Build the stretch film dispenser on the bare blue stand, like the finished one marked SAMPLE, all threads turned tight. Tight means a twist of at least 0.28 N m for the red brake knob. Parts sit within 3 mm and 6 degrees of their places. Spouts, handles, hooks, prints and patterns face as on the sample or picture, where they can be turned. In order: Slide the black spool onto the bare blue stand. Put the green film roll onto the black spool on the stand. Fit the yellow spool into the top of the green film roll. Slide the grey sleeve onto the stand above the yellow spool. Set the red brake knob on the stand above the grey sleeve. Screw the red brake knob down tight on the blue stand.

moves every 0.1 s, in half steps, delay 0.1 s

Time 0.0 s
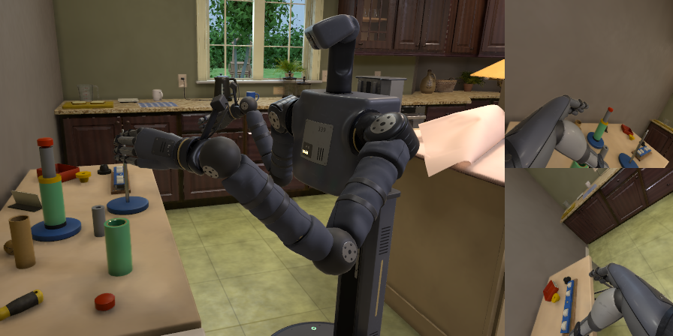C516 R445571673408531476487532594096t515488623i521606624m504606625r487607622l472604602e528617635 L445549459466532588592532523096t515512623i521394624m504394625r487393622l472396602e540596436

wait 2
Li501500500r500511501l500502501
Li502500500m501500500r500542494l502524507
Lm502500500r502564467l506554496
Li502500500r503552448l507562468
Lr502525456l504539454
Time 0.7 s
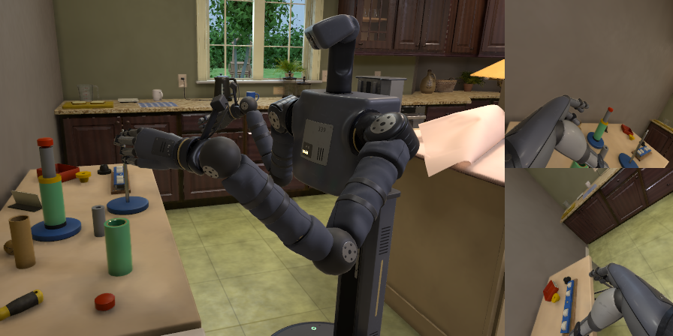C516 R445571673408531476487532594096t515488623i521606624m504606625r487607622l472604602e528617635 L445549459466532588592532523096t515512623i523395624m505394625r488436614l474422609e540596436

Ll502512462
Lr500500495
Lr500499495l501499494
Ll500500498
